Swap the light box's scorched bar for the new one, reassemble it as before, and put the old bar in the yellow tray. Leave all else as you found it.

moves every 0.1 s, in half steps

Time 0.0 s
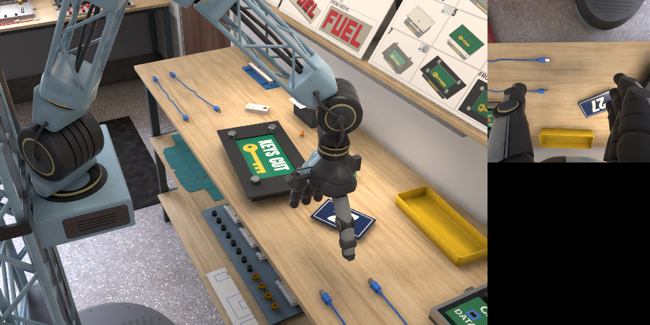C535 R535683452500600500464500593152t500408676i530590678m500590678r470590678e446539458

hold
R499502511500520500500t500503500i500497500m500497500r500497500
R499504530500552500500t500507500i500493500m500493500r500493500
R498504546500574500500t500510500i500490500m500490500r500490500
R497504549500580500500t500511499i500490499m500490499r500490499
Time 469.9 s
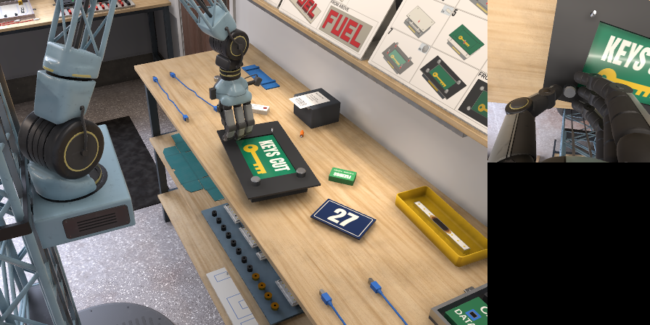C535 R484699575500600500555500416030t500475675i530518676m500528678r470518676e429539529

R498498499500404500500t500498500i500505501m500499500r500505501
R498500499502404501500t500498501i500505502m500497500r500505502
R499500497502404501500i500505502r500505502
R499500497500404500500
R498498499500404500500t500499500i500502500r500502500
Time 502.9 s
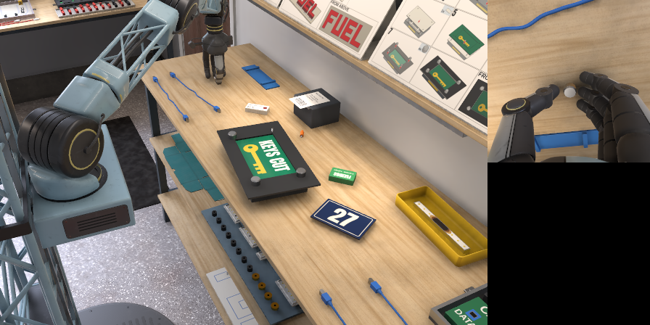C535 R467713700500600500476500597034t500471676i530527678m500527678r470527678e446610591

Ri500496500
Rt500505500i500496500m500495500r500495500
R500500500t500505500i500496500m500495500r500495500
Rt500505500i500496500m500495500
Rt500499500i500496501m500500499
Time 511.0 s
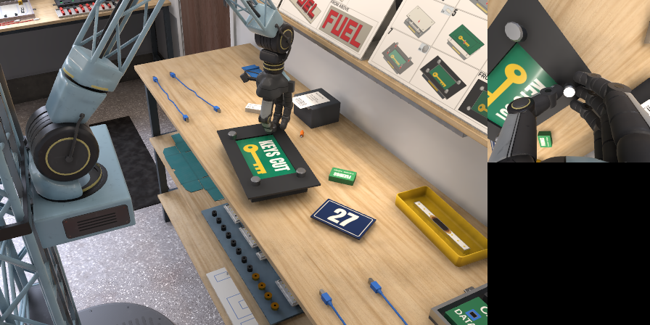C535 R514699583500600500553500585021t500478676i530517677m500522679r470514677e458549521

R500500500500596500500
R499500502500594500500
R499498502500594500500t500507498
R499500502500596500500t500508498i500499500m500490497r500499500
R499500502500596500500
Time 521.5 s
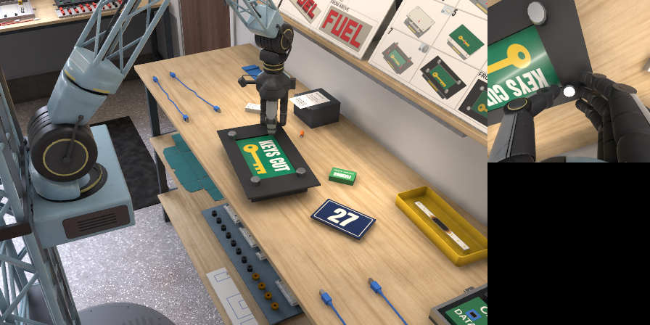C535 R514699583500600500513500599031t500472676i530526678m500526678r470526678e461550518

R501500498500404500500
R503500499500404500500
R503500499500404500500
R502498501500404500500
R500498500500406500500
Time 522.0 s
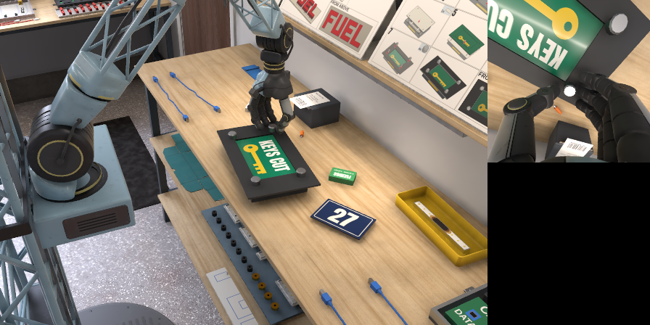C535 R515699583500600500423500564031t500472676i530526678m500526678r470526678e469553509

R500500500500406500500
R502502501500404500500
R502500501502404501500t500503500i500498500m500498500r500498500e539526459
R502500501500404500500t500506500i500495500m500494500r500495500
R500500500500404500500i500495500r500495500
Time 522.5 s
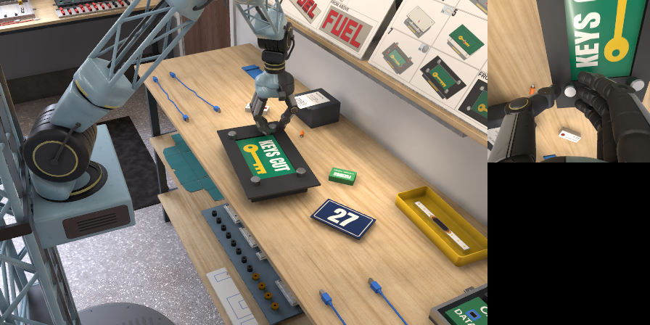C535 R515699583500600500402500478027t500475676i530523678m500525679r470523678e478559499

R499500502500430500500t500505500i500495500m500499500r500495500
R502500501500470500500t500502499i500500499m500498499r500500499
R500500500500494500500t500505498i500499499m500496498r500499499
Rt500509496i500497498m500493497r500497498
Rt500510496i500496499m500492498r500496499
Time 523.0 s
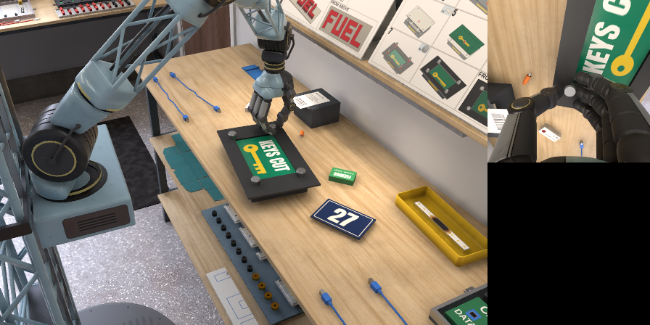C535 R515699583500600500410500456021t500480675i530519677m500524678r470519677e481561496

R501500498500526500500t500510496i500495499m500491498r500495499
R499500497500564500500t500509497
R498500499500588500500m500490497
R498502499500596500500i500498500m500489497r500498500
R498500499500598500500
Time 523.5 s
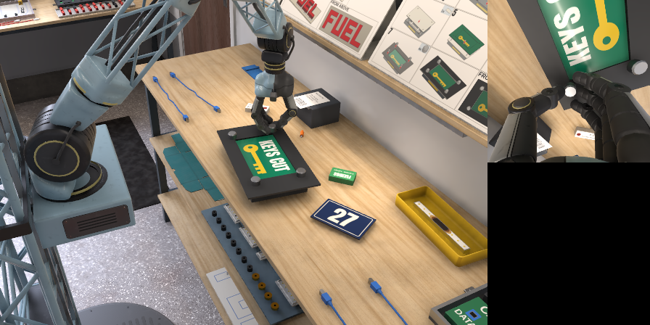C535 R515699583500600500401500514019t500481674i530515676m500524679r470515676e475557502

R498500499500596500500
R498502499500596500500
R498502499500596500500
R497500501500596500500
R497502501500594500500
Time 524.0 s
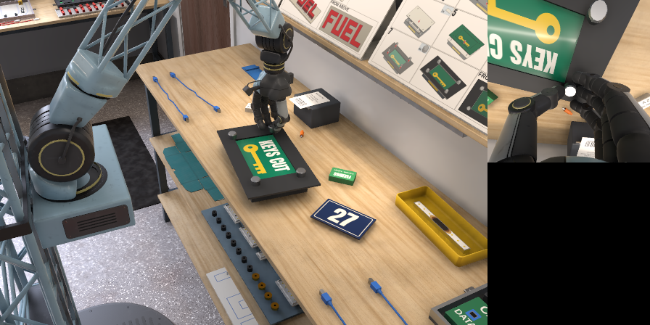C535 R515699582500600500459500591019t500481674i530514676m500524679r470514676e466552511

R499502502500594500500t500507498
R499502502500596500500
R499502502500596500500
R499502502500596500500t500507498i500501500m500490497r500501500
R501502503500596500500
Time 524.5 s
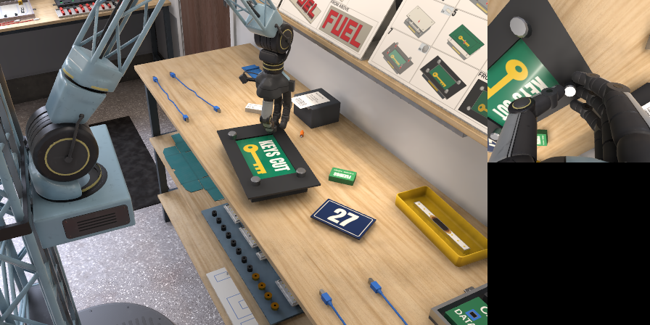C535 R514699582500600500547500589019t500481675i530514676m500523679r470514676e459549520

R501502503500596500500t500506498m500491497
R501502503500596500500
R501502503500594500500
R501502503500594500500t500507498
R501504503500596500500
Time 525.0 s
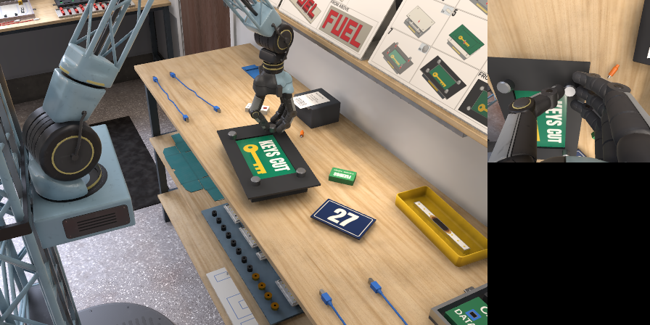C535 R514699583500600500596500527019t500480675i530515676m500523678r470515676e452548529

R501504503500596500500
R504502502500596500500
R504502502500596500500
R502504501498596499500
R502504501498594499500e481506531
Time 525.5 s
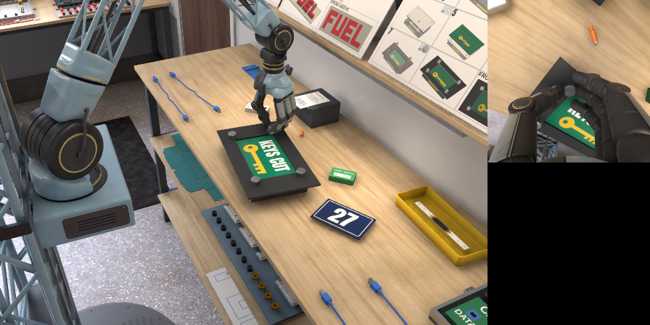C535 R514699584500600500574500433020t500481675i530515676m500523678r470515676e445549537

R502504501498594499500
R503504499500596500500t500506498
R503504499500596500500
R503504499499596502500
R503504499497594501500t500505498m500492498
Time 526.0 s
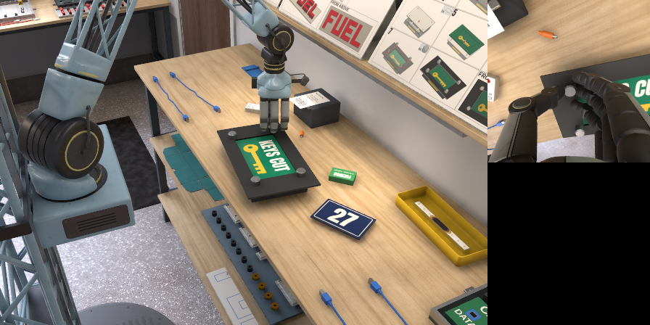C535 R515699584499600500493500400020t500481675i530515676m500524678r470515676e439550545

R503504499498564499500t500502499m500496499
R500504500498520499500t500499500m500499500
R501502498500488500500i500501500m500500499r500501500
R500502500500470500500t500499500m500501500
R498502499500444500500t500499500i500502500r500502500
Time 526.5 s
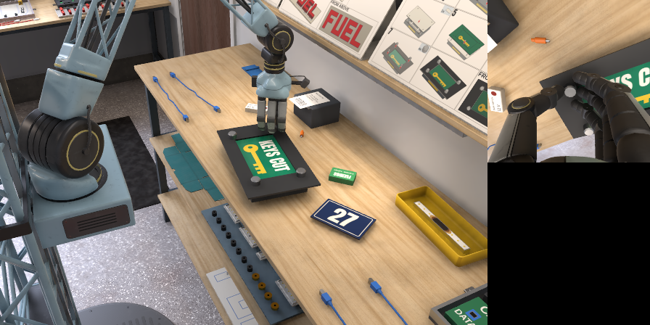C535 R515699584500600500489500401023t500480675i530516676m500526679r470516676e437551548

R498502499500418500500t500497500i500503500m500502500r500503500
R499502497500406500500t500493500i500507500m500505499r500507500
R498500499500404500500t500492500i500508501m500504499r500508501
R498498499500404500500t500493501m500501500
R498498499500404500500t500497500i500504501r500504501
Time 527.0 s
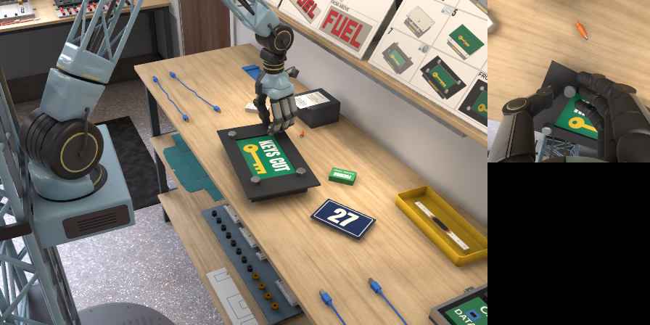C535 R514699584500600499570500429035t500472675i530524677m500529678r470524677e444549540

R498500499500404500500m500497500r500503501
R498500499500404500500i500502501m500497500
R499500497502404501500
R499500497502404501500t500500501
R501500498500404500500
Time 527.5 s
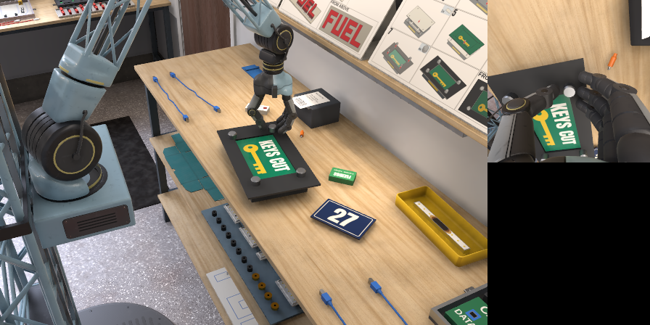C535 R514699583500600500599500513032t500471676i530526678m500526678r470526678e450548531

R501498498500404500500
R501500498500406500500
R500500496500406500500
R501500498500404500500
R501500498502404501500
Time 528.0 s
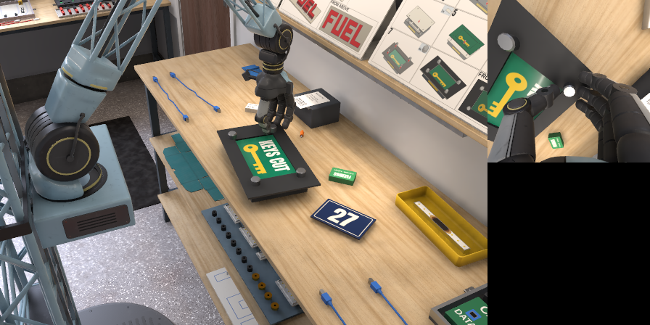C535 R514699583500600499558500581032t500471676i530526678m500526678r470526678e457549523

R501500498502404501500
R501498498500404500500
R503498499500404500500
R503500499500404500500
R503502499500404500500
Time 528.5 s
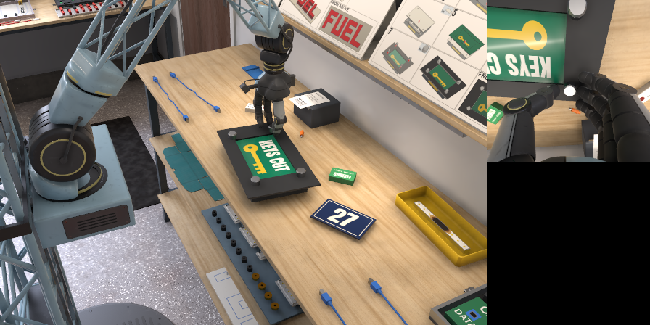C535 R515699582500600500462500593032t500471676i530526678m500526678r470526678e464551514

R500500500500404500500
R500498500500404500500e534518461
R502500501500406500500
R502500501500406500500
R499500502500404500500
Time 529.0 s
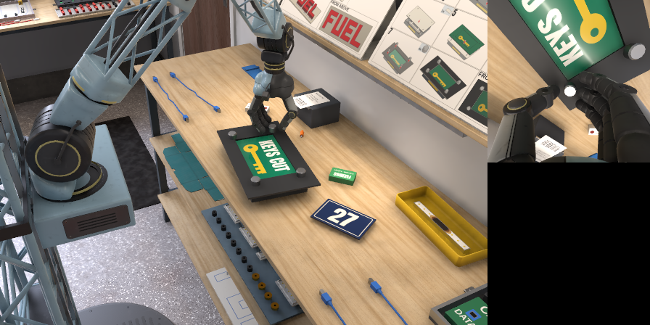C535 R515699583500600500404500527032t500471676i530526678m500526678r470526678e473556504

R500500500500404500500t500504500i500497500m500497500r500498500
R502500501500404500500t500506500i500495500m500495500r500496500
R501500503502408501500i500495500m500495500
R500500500502442501500t500505500i500495500m500499500r500496500
R501502498500480500500r500496500
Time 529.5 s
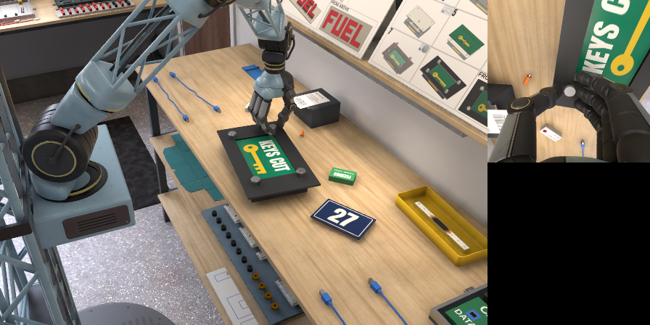C535 R515699583500600500410500457024t500477676i530520678m500524679r470522678e481561496

Rt500503499i500499500m500497499r500499500
R500500500500500500500t500506497i500498499m500494498r500499499
Rt500511495i500496498m500492497r500497498
R500500500500504500500m500492498
R500502500500538500500t500510497i500496499m500491498r500496499
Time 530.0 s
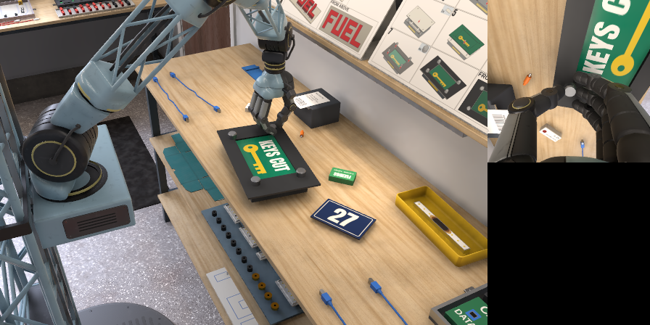C535 R515699583500600500408500461019t500481674i530516676m500524678r470518676e481561496

R498502499500574500500m500490498
R498500499500592500500t500508498
R498502499500596500500i500499500m500489497
R498502499500596500500i500499500r500499500
R498502499499596502500
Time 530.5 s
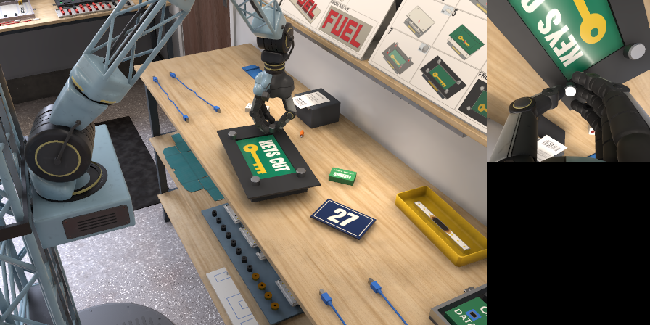C535 R515699583500600500411500545019t500482675i530514676m500524679r470515676e473555504

R497502501499596502500t500506498r500500501
R497502501500596500500i500501500m500491497
R497502501500596500500t500504499m500492498r500502501
R499502502500596500500i500502501
R499502502500596500500t500503499
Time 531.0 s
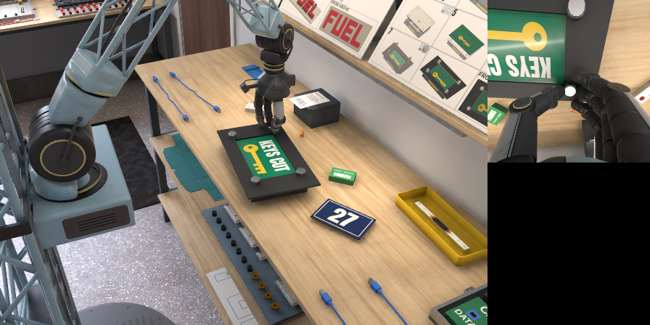C535 R515699582500600500472500596019t500481675i530515676m500524679r470516677e464551513

R499502502500596500500
R499504502500596500500i500501500r500501500
R499504502500596500500
R499502502500596500500
R501502503499596502500t500506498m500492498
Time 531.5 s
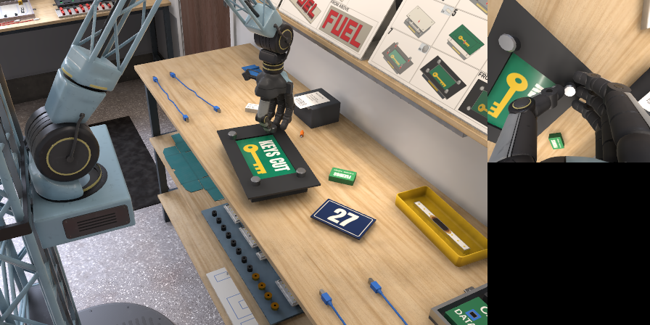C535 R514699583500600500559500581020t500480675i530516677m500523679r470518677e457549522

R501504503499596502500i500499500r500499500
R501504503500596500500
R501504503498596499500
R501504503498594499500
R501504503500594500500
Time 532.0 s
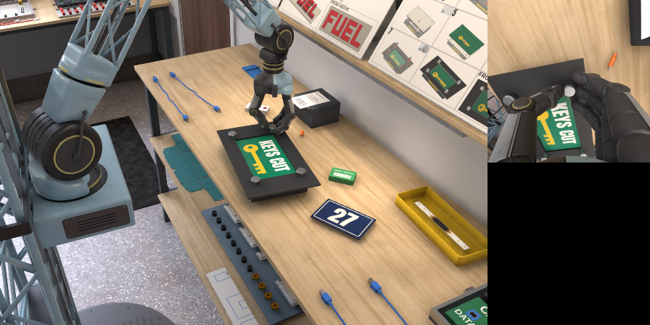C535 R514699583500600500600500495019t500480675i530515677m500523679r470517677e450548531

R502504501500596500500t500505499i500501500m500493498r500501500e481502526
R502504501500596500500
R502504501498596499500
R502504501498596499500
R502504501500596500500t500504499
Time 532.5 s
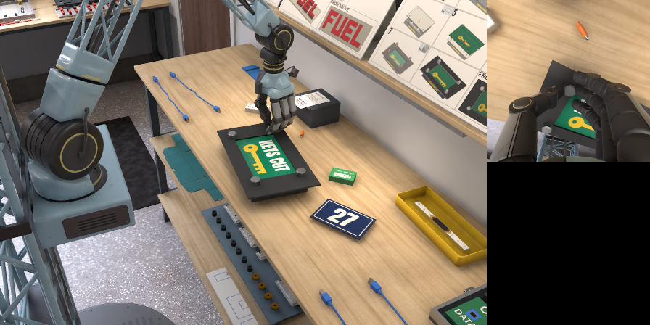C535 R514699584500600500557500418019t500480676i530516677m500523679r470518677e444549539

R502504501500596500500m500493498
R502504501499596502500
R502504501497596501500t500503499i500501500m500494498r500501500
R503504499498588499500
R500504500498554499500
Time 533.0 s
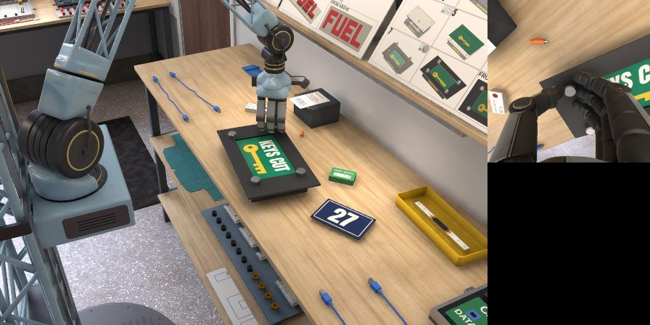C535 R515699583500600500475500403020t500480676i530517677m500524679r470518677e437551548

R500504500500520500500m500492498
Rt500504499i500499500r500499500
Rt500505499m500491498
Rt500504499m500493498
R500504500500494500500t500501500m500498500
R500504500500488500500t500499500i500501500m500500499r500501500
